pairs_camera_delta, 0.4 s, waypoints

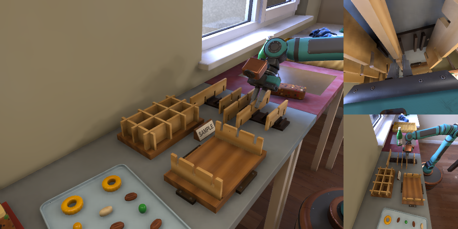R 327 -40 993, -36 93 4, 74 31 -60, 10. Camera 1488, -4 -87 -50

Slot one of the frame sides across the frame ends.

position x=+0 y=-12 z=-7 rotation rx=+0.0 ry=+0.7 rz=+0.3 grip=-10
